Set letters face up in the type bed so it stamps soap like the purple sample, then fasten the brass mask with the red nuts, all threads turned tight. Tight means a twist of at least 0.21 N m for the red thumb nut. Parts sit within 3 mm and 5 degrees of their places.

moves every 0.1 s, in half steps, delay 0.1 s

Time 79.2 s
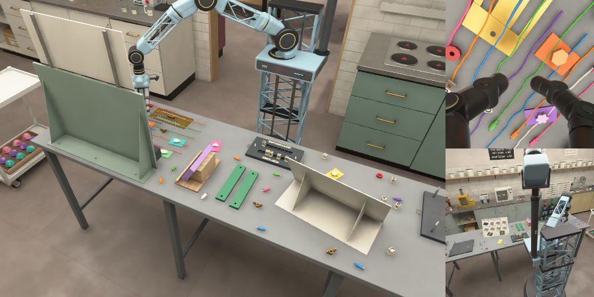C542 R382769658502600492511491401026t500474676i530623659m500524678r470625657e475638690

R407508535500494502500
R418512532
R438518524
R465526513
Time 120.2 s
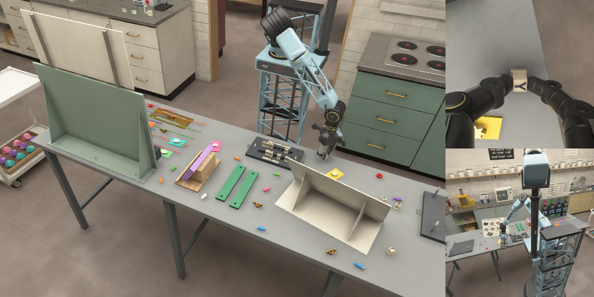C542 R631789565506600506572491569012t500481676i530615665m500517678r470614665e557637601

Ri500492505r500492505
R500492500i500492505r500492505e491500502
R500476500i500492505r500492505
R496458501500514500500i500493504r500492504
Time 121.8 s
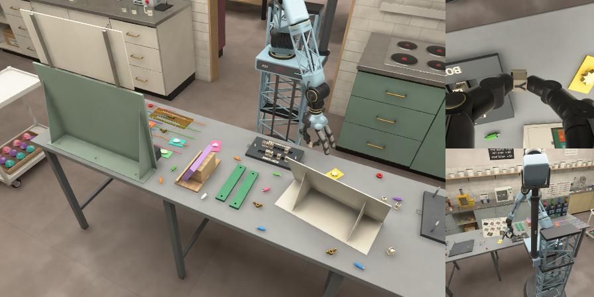C542 R609771568507600494571491430012t500481676i530598675m500516678r470595676e567605623

R451500508500584500500
R451502508500586500500
R451504508500586502500
R452508506500582502500
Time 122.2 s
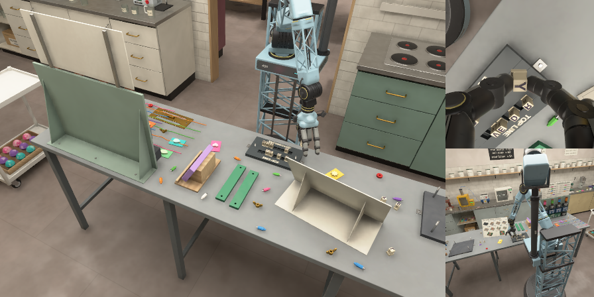C542 R598772570502600491515491402012t500481676i530598675m500516678r470595676e576600626

R449514508500580502500
R456522507500562502500
R474528505502532502500
R489526504502510500500
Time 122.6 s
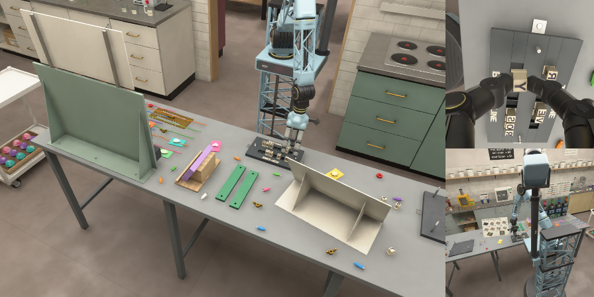C542 R588775572497600492460491409012t500481676i530598675m500516678r470595676e583601626

R496514501500502500500
hold
hold
hold
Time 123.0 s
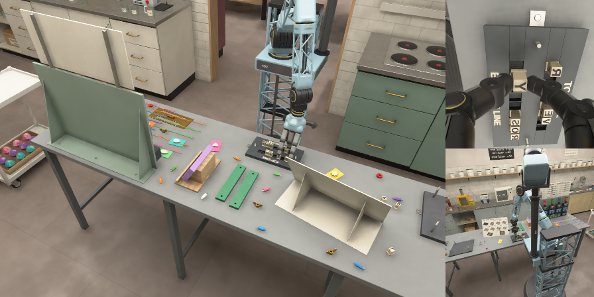C542 R586778572496600492455492411012t500481676i530598675m500516678r470595676e584603623

R500512500
R500524502500498500500
R500526502
R500520500
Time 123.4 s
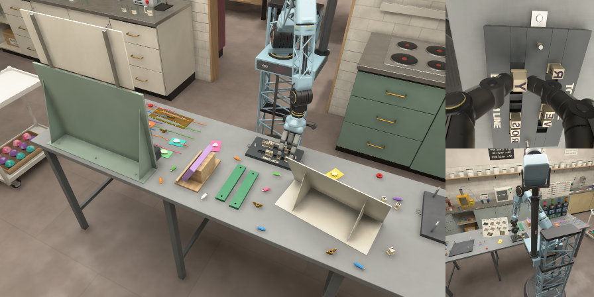C542 R587781572496600493456492411012t500481676i530598675m500516678r470595676e585604621

R500514500
R500512500
R500510500
R500508500
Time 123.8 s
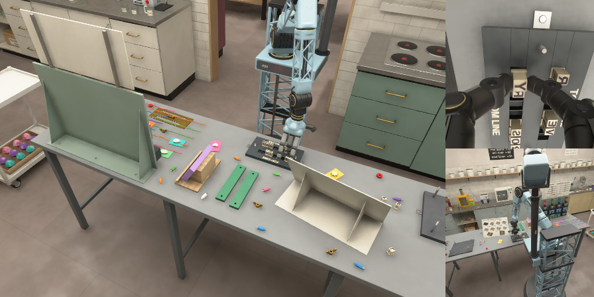C542 R587784572496600493456492411012t500481676i530598675m500516678r470595676e585607619

R500508500
R500508500
R500508500
R500508500
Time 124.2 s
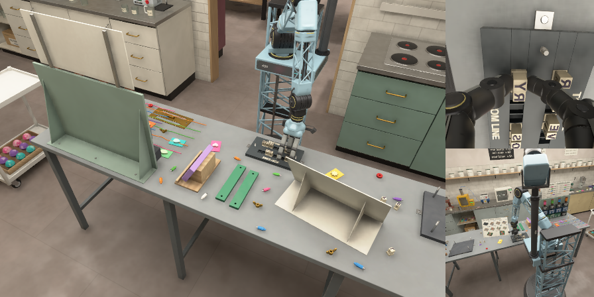C542 R587786572496600493456492411012t500481676i530598675m500516678r470595676e586608617

R500506500
hold
hold
Rt500506498i500499500m500491497r500499500
Rt500502499m500497499r500499500
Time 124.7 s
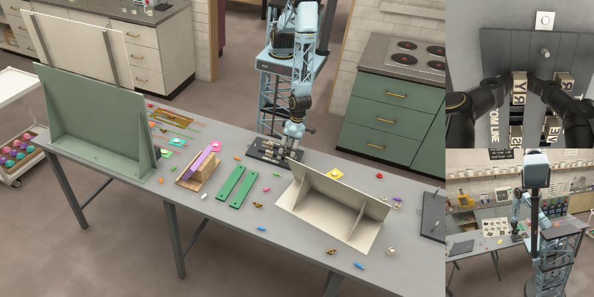C542 R587787572496600492456492411012t500481676i530598675m500517678r470595676e586609617

Rt500499500i500501500m500501500r500501500
Ri500501500r500501500
Rt500499500
Rt500498500m500500499
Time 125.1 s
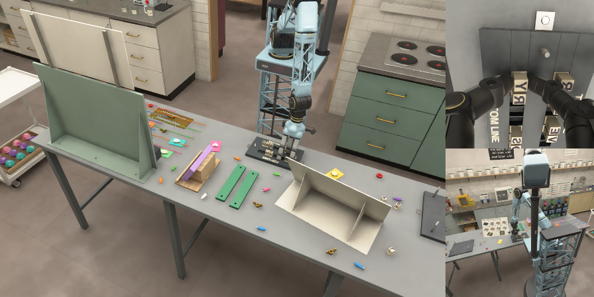C542 R587787572496600492456492411015t500481676i530598675m500519679r470596676e586609617

Rt500496500m500502500
Rt500492500i500509495m500506500r500509495
Rt500492500i500514491m500506500r500517491
Rt500492500i500515491m500504500r500517490
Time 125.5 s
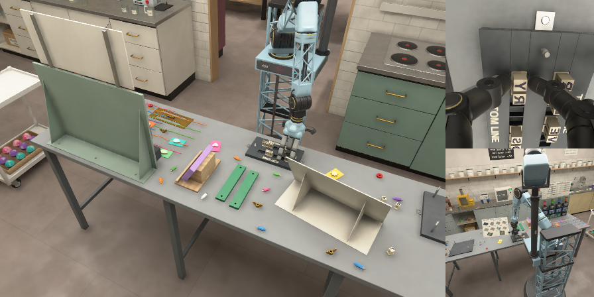C542 R587787572496600492456492411021t500477676i530602674m500522678r470599674e586609617

Ri500514490m500501500r500516489
Ri500513490r500512491
Ri500506495r500511491
Rt500499500i500506495r500507494
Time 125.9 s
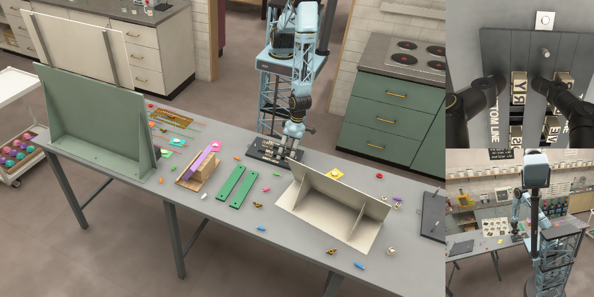C542 R587787572496600492456492411029t500472676i530617664m500524678r470619662e586609617

R500496500i500505496
R500482500i500505496r500502498
R496466501t500502500i500505496
R481446504498504500500t500503500i500504496
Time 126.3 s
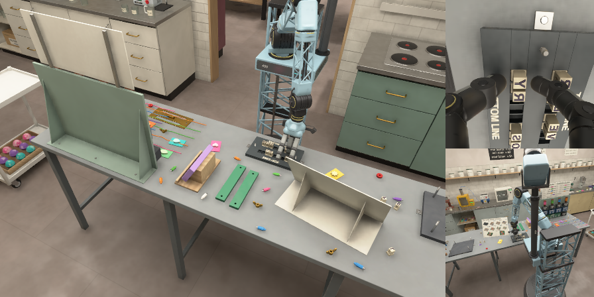C542 R587785572496600492456492411029t500471676i530621660m500524678r470624657e586608618

R458436505498510498500
R420444510497526495500i500502498
R387460513497544493500
R370478515496556491500
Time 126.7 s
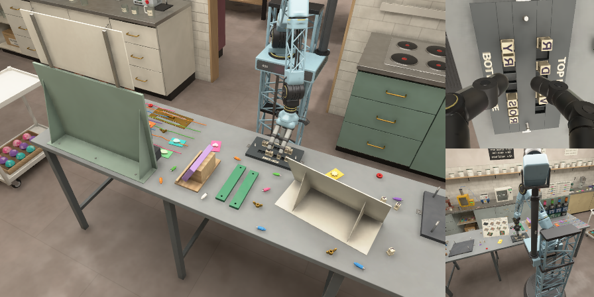C542 R574773573497600491444490418027t500474676i530625657m500524678r470624657e578599627

R366490517494560491500
R366496517491562492500
R368498517489564496500
R368498517489564496500
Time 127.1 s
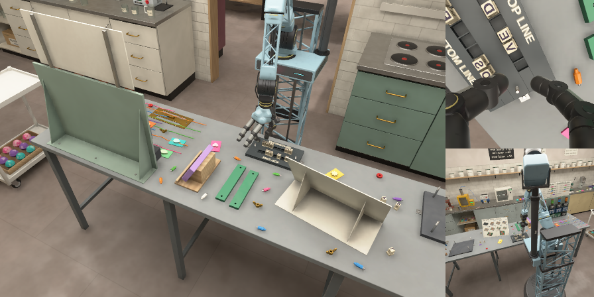C542 R545771577498599486413492452026t500474676i530625657m500524678r470624657e559597634

R368498517488562498500
R366498517488562499500
R368498515488562499500
R370498515489562502500
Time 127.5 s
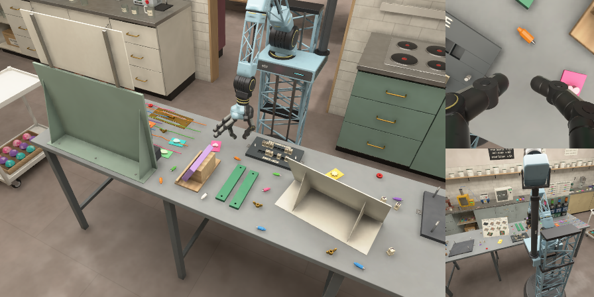C542 R517770580493598480400492497026t500474676i530625657m500524678r470624657e546598639

R368500517489562504500
R370500513489562506500
R370498513489562506500
R368498513490562508500
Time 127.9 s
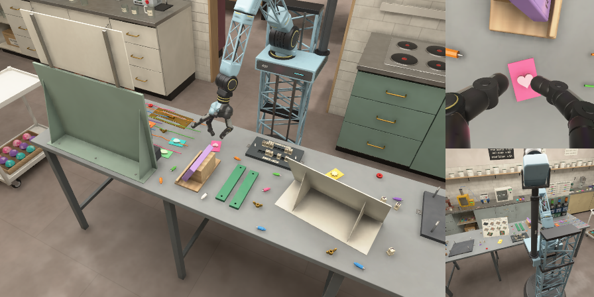C542 R488770583481596478410493543026t500474676i530625657m500524678r470624657e538601639

R368498513492562509500
R371498511494558511500e502538453
R369498511494550511500e495542456
R366498513496532507500
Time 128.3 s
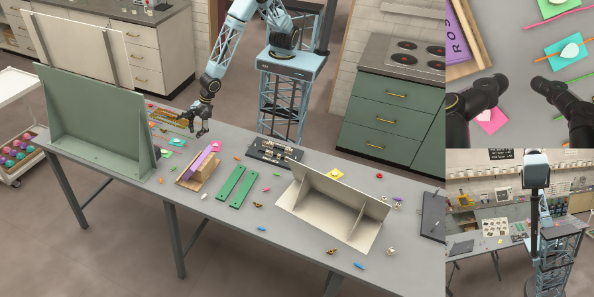C542 R460770587468593484438492578026t500474676i530625657m500524678r470624657e536607633

R366498513499514504500
R366498515499504504500
R366498517
R368498515
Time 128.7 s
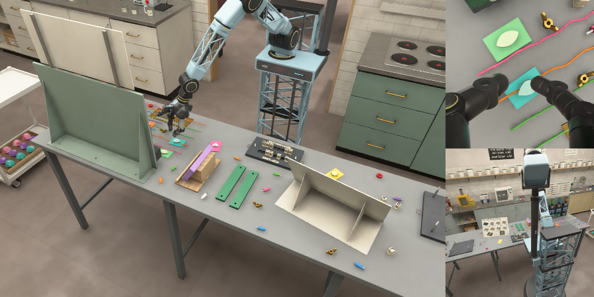C542 R430770590465593487447492585026t500474676i530625657m500524678r470624657e525616631

R366498513
R366502513
R370504513
R387508513
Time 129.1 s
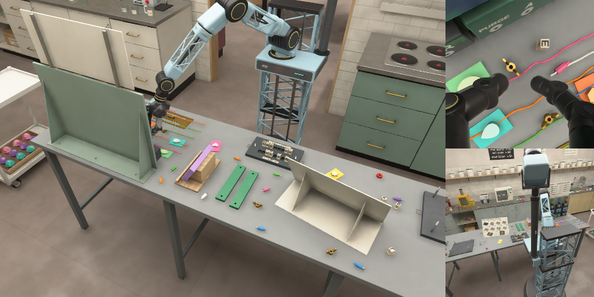C542 R402770593465593487447492585026t500474676i530625657m500524678r470624657e509627635

R406512511
R440520506
R471526502
R494518499
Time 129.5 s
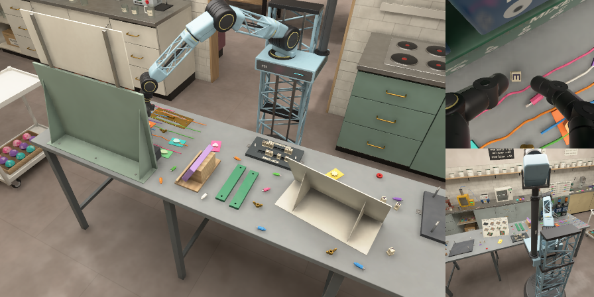C542 R384773595465593487447492585026t500474676i530625657m500524678r470624657e497640638

R500506500
hold
hold
R502522500500494500500
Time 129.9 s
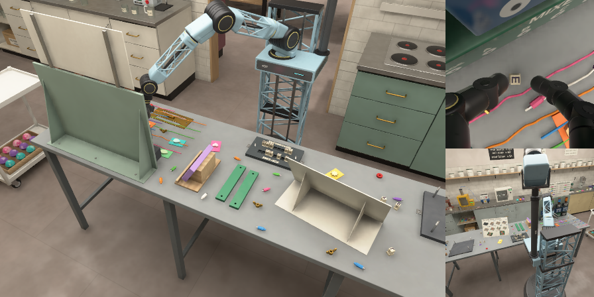C542 R384775595464592486447492584026t500474676i530625657m500524678r470624657e496642638

R504544501500490500500
R502556502500492500500
R500548500
R502538498
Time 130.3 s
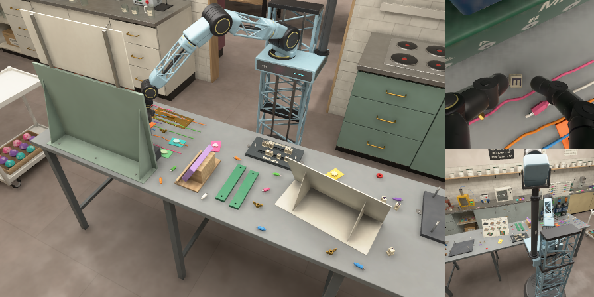C542 R384784596465592485443492582026t500474676i530625657m500524678r470624657e492646639

R502528500
R500518502
R500510500
R500504500
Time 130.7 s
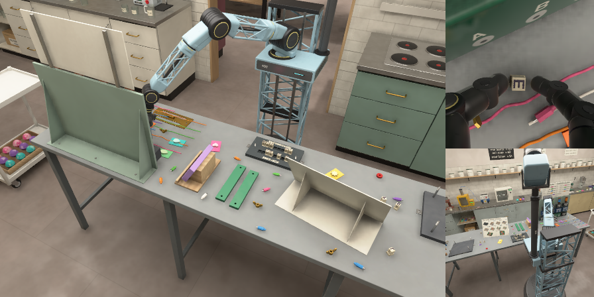C542 R384789596465592484443492582026t500474676i530625657m500524678r470624657e491650639

hold
hold
hold
R500504500
R500508502
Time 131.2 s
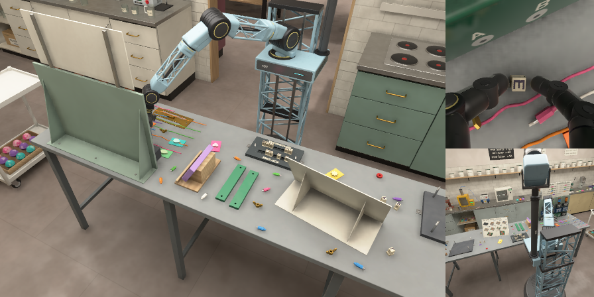C542 R384790596465592484443492582026t500474676i530625657m500524678r470624657e490650639

hold
hold
hold
hold
Rt500501500m500498500
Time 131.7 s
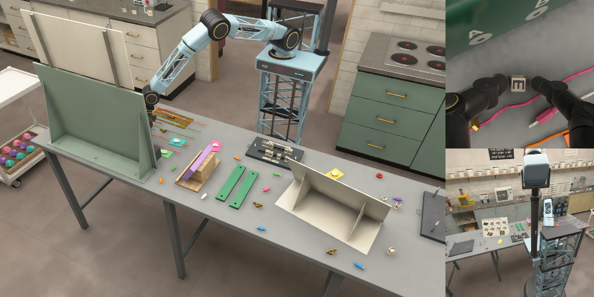C542 R384791596465592484443492582026t500474676i530625657m500524678r470624657e490651639

Rt500504501m500495500
Rm500495500
Rt500504500m500494500
Rt500506500m500494500
Rt500506500m500494500
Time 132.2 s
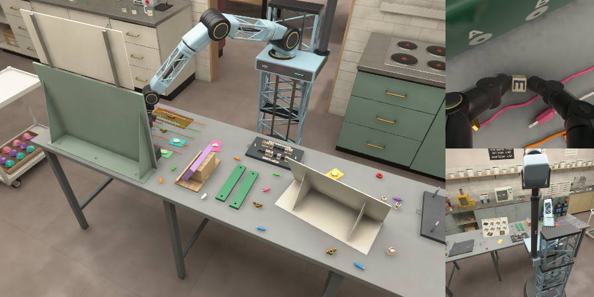C542 R384791596465592484443492582017t500478676i530625657m500518678r470624657e490651639

Rm500494500
Rt500502499i500499501m500495498r500499501
Rt500504497i500494505m500490495r500496504
Rt500507496i500493506m500487494r500493506
Ri500493506m500488495r500492506
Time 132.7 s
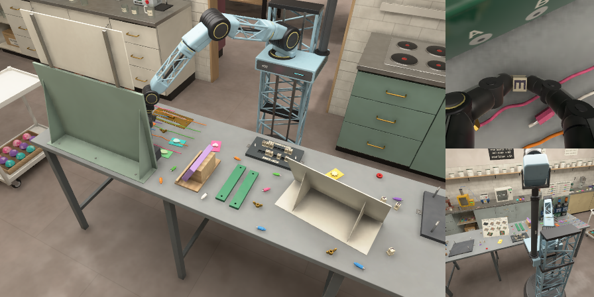C542 R384791596465592484443492582013t500480676i530624658m500516679r470624658e490651639

Rt500509497i500492506r500492506
Ri500492506r500492506
Ri500492506r500492505
Ri500492505r500492505
